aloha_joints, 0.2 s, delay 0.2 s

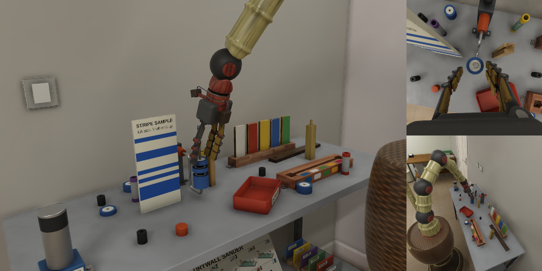R joints -33 18 26 101 -29 20 -127, 573 300 144, 34 3 -94, 11 -99 1, 62. Torso joints 295. Camera -116 905 442, 72 -64 -25, -67 -74 -4
[-0.577, 0.315, 0.450, 1.759, -0.508, 0.341, -2.215, 0.47, 0.295]

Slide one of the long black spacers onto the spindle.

[-0.696, 0.246, 0.494, 1.831, -0.571, 0.299, -2.164, 0.32, 0.295]
